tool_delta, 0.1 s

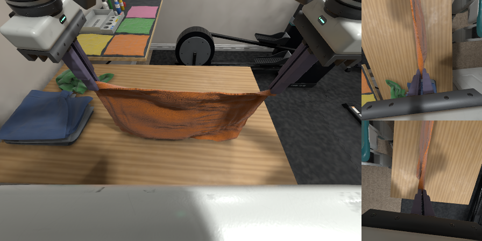R 246 243 256, 1 100 8, 3 -8 100, 3. L -228 242 270, -9 99 9, -3 9 -100, 6. Base. Head 0 57. Camera 1329, 0 84 54, 100 0 0

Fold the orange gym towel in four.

R501524512500500500503 L501476512500500500501 B500500500
